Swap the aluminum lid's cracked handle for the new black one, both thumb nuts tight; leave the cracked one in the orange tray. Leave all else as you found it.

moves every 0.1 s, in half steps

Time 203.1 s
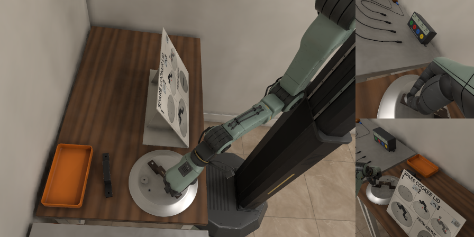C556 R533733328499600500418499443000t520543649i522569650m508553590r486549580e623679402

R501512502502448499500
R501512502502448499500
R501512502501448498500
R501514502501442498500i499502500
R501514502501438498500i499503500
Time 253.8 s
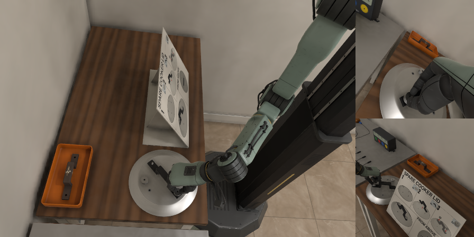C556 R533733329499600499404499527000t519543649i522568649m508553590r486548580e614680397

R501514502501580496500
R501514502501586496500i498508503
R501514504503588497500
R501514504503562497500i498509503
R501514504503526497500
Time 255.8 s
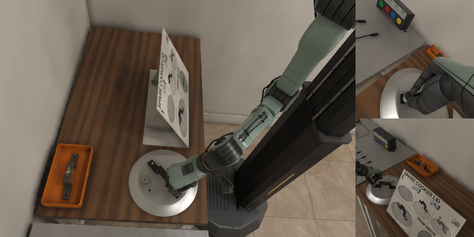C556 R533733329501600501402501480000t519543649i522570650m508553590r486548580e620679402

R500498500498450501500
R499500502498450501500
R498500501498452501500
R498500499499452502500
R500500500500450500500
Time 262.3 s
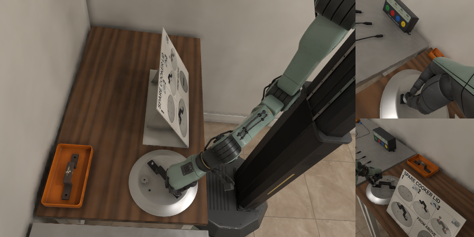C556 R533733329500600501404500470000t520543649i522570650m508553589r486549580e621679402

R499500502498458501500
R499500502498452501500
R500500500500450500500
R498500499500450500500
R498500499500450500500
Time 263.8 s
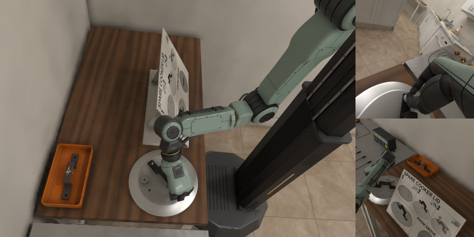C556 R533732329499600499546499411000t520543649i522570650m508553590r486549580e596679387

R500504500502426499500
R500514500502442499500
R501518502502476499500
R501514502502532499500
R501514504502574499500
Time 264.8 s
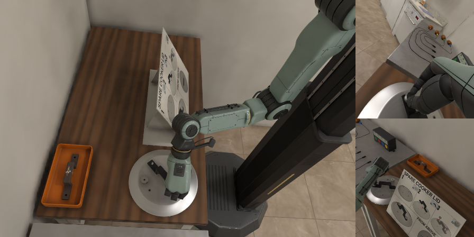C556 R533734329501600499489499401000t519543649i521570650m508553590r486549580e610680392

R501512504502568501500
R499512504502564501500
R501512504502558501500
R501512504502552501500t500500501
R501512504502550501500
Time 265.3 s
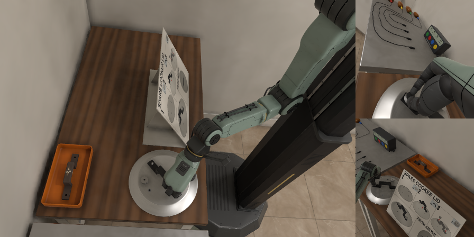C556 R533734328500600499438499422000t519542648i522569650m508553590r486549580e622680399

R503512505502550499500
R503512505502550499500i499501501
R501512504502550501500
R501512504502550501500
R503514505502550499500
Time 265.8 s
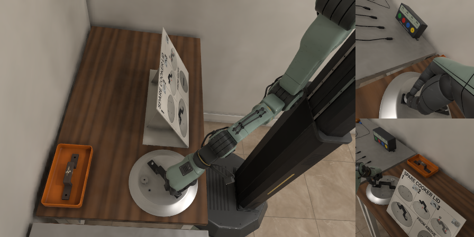C556 R532734329499600499409499458000t520543649i522568650m508553590r486549580e623679403

R501514504502550499500
R501512504502552499500i499502501
R503512505502556499500t500501500
R501512504502562499500i499503501
R501512504502566499500
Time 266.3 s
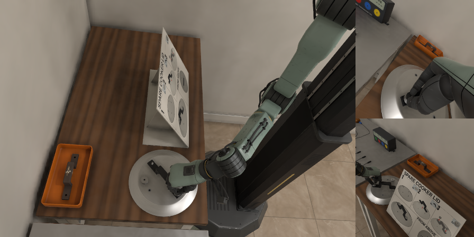C556 R532734329499600499400499508000t519542649i522568651m508553590r486549580e616680399

R501514502502572499500t500501499i499504500
R501514502503582497500
R501512504501588496500i499505500
R501512504502588499500
R501510502502562499500
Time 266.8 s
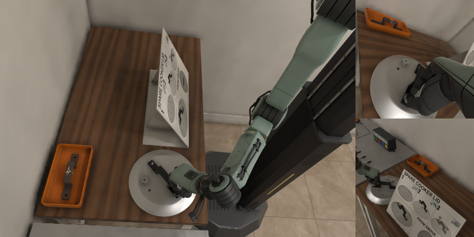C556 R533734329499600499438500578000t519543648i522569649m508553590r486549580e604679381

R501510502502526499500i499505502
hold
hold
R499500504501486498500
R499492502501466498500i499506502
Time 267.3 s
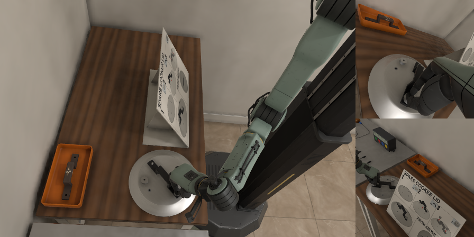C556 R533734329500600500439500579000t519543648i522569650m508553590r486549580e602679379

R499492502500446500500t500500501
R499496502499428502500i500499500
R501498502499420502500i501496499
R499498502498420501500
R498498499498426501500
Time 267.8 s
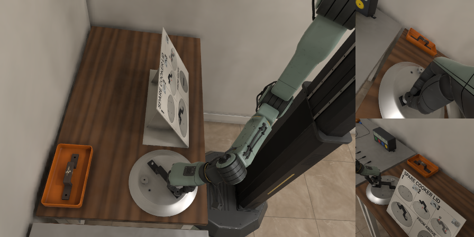C556 R533733329501600501402501518000t519543649i522570651m508553590r486549580e613680395

R500500500497432503500
R500500500497438503500
R500498500498446501500
R500498500498450501500
R500498500498450501500
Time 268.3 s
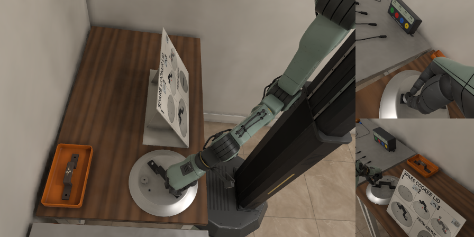C556 R533733329500600501407500463000t519543649i522570651m508553590r486549580e621679402

R500500500498450501500
R498500501498452499500
R499500502500452500500
R500500500500450500500
R500500500500450500500
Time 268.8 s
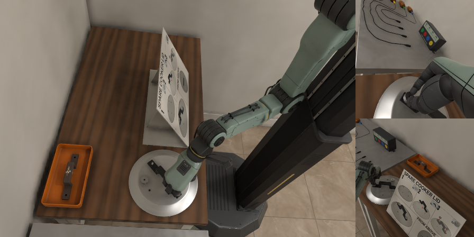C556 R533733329500600500434500425000t519543649i522570651m508553590r486549580e623679400

R498500499500450500500
R500500500500446500500
R499500502500440500500
R499500502501436498500
R498502499501428498500
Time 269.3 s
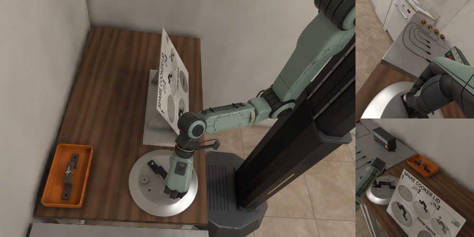C556 R533733329499600500485500401000t519543649i522570651m508553590r486549580e614680394

R498502499501422498500
R498500499501420498500
R500500500502418499500
R499500502502418499500
R500502500502426499500
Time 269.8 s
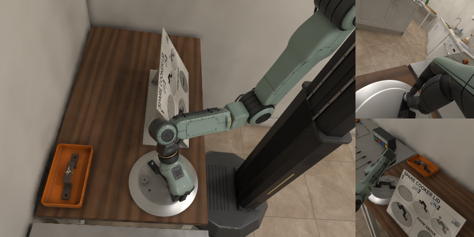C556 R532733329499600499557500418000t519543649i522570651m508553590r486549580e592678385

R500512500502442499500
R502518501
R501514502502526499500
R501514504502570499500
R501514504502588499500t500500499
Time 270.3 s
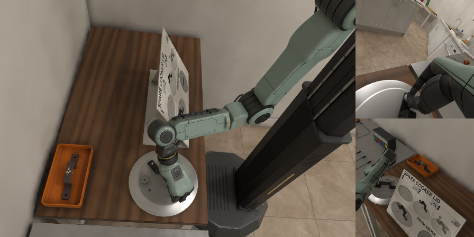C556 R533734329500600499545499411000t519543649i522570650m508553590r486549580e591678385

R501514502502590501500i499500500
R501514502502588501500t501500499
R501514502502582501500
R501514504502574501500
R501512504502568501500
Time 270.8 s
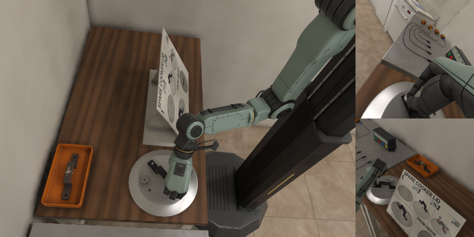C556 R533734329501600499472499404000t520543648i521569650m508553590r486549580e613680393

R501512504502564501500t500500501
R501512504502558501500
R501512504502554501500
R501514504502552501500i500501500
R501514504502550499500
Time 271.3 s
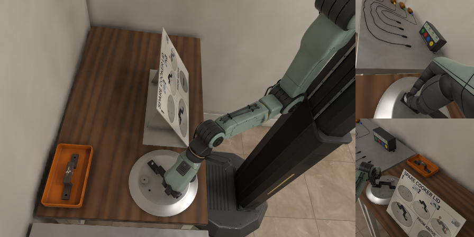C556 R533734329500600499428499431000t520543649i522569650m508553590r486549580e623679400

R501514504502550499500i499502500
R501514504502550501500t499499500
R501512504502548501500
R501512504502550499500
R501512504502552499500
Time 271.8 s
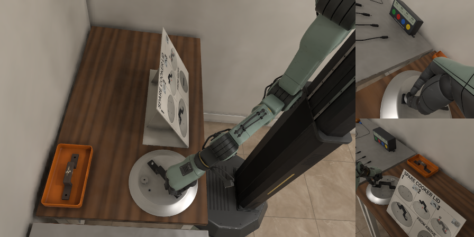C556 R533734329500600499406500466000t520543649i522569650m508553590r486549580e622679403

R501512504502552501500i499502501
R501512504502554501500
R501512504502560499500t499499500
R501512504502566499500
R501512504502574499500i499503501
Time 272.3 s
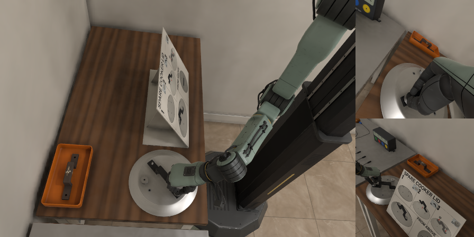C556 R532734329499600499403499526000t519542649i522568650m508553590r486549580e614680397

R501512504502580499500
R501512504502586499500
R501512502503588497500i499504501
R501512502503566497500i499505502
R501512502502530499500
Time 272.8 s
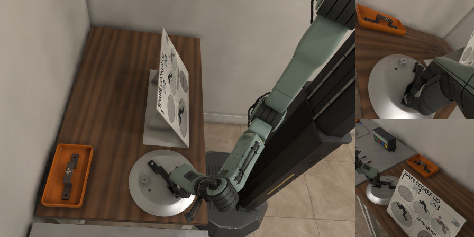C556 R532734329500600500441500581000t519542649i522568650m508553590r486549580e602679379

hold
Rt501501500i499506501
Ri498507501
hold
R501510504
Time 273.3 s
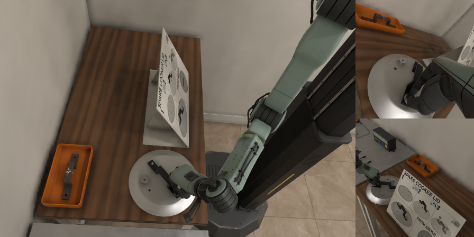C556 R533734329500600500442500581000t519543649i522569650m508553590r486549580e601679378

R501502504500488500500i498507501
R501494504500470500500
R499492502500448500500
R499494502500430500500i500499500
R499498502499420502500i501496500
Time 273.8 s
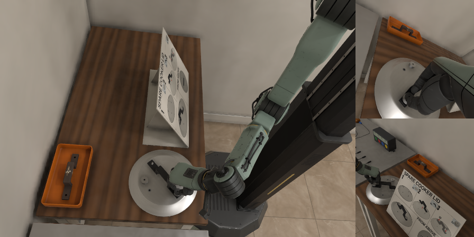C556 R533733329501600501416500554001t520543649i521575651m508553590r486549580e607680387

R500498500498420501500i501495499
R500498500498426501500
R500500500497432503500
R500500500497438503500
R500498500498444501500
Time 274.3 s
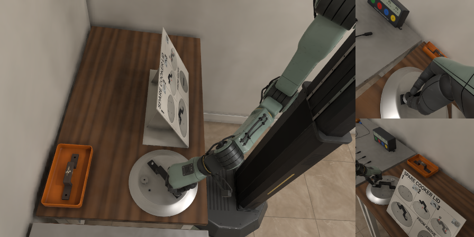C556 R533733329500600501401500483000t519543649i522569650m508553590r486549580e618680401

R500498500498448501500
R499500502498450501500
R499500502498452501500
R498498499498452499500
R498500499500452500500
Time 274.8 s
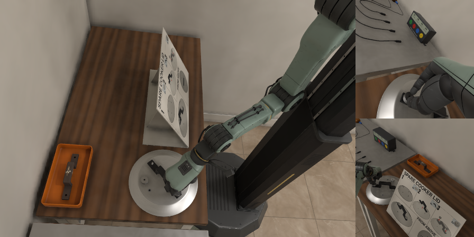C556 R533733329500600500420500440000t519543649i522569650m508553590r486549580e623679402

R500500500500452500500
R500500500500452500500
R500500500500450500500
R499500502500446500500
R498500501500442500500
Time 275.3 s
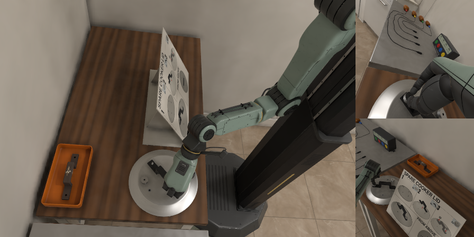C556 R533733329499600500458500409000t519543649i522569650m508553590r486549580e619680397

R498500499501438498500
R500502500501430498500
R499502502501422498500
R499500502501418498500
R498498499501418498500
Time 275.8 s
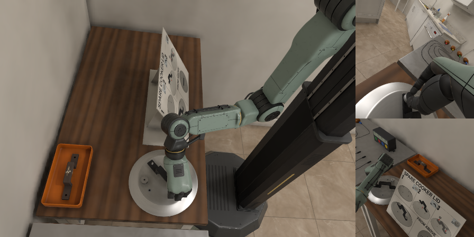C556 R533733329499600499527499404000t519543649i522569650m508553590r486549580e602680389

R498500499502418499500
R500502500502422499500
R502510501502438499500
R502518501502464499500
R501516502502516499500
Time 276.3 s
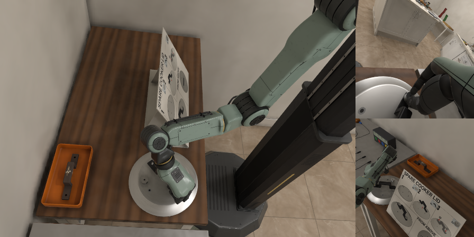C556 R532734328500600498571499430000t519543649i522569650m508553590r486549580e585676382

R501516504502564499500
R501516504504586499500
R501516504504590499500
R499516504502588501500i500501501
R499516502502584501500
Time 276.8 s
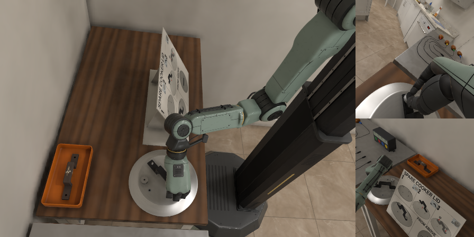C556 R532734329500600499501499400000t519543649i522569650m508553590r486549580e604680390

R501514502504576499500i499501501
R503512505504570501500
R501514504502566501500
R501514504502558501500
R501514504502552501500
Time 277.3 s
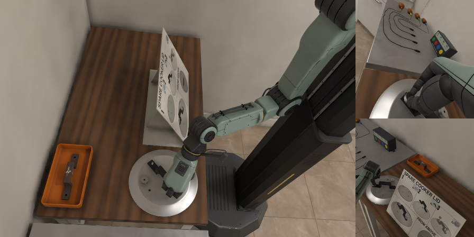C556 R532734329500600499444499417000t520543649i522569650m508553590r486549580e620680397

R501514502502552501500
R503514505502550499500i499502500
R503514505502550499500i499503501
R501514502502550499500
R503514503502548499500
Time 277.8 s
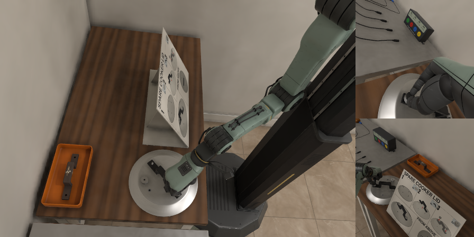C556 R532734328500600499413499452000t519543649i522568650m508553590r486549580e623679402

R503514505502550499500
R501514504504552499500i499504500
R501514502504552499500
R501512502502554499500
R501512504502560499500i499504501
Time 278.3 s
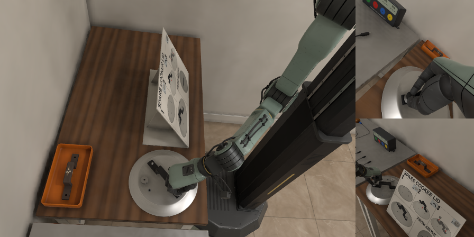C556 R533734329500600499400500499000t519543648i522569650m508553590r486549580e618680401

R501512504502564499500t500499500
R501512502502570499500
R501512502502578499500i499504502
R499512502502586499500
R499512502502588499500
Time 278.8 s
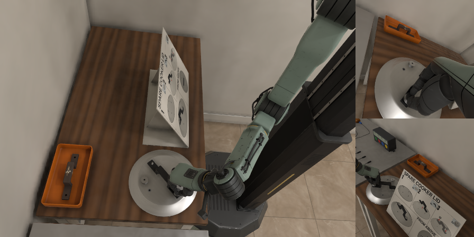C556 R532734329499600499419500559000t519543648i522568650m508553590r486549580e607680386

R501512502502572499500t500500501
R501512502502538499500i499506502
Ri499506502
Ri499507501
Rt501499500
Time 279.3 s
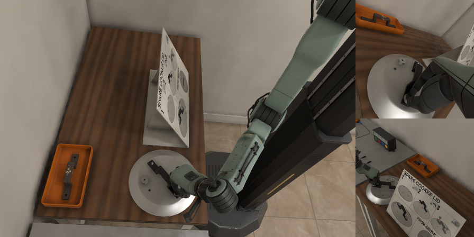C556 R533734329499600500442500582000t519543649i522568650m508553590r486549580e601679378

R499508502501494498500
R499498502500480500500i498507502
R499492504500460500500
R499492504500438500500t500499500
R499496502499424502500i501497499
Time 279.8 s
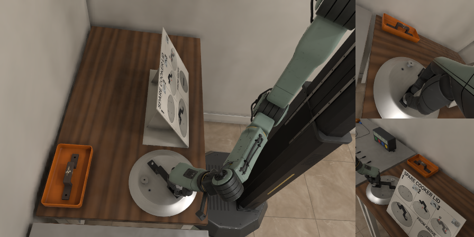C556 R532733329501600501416501554002t520542649i520575652m508553590r486549580e606680385

R500498500499420504500i501495499
R500498500497422503500t500501500i501495499
R500500500498428501500
R500500500498434501500i500499499
R500498500498440501500
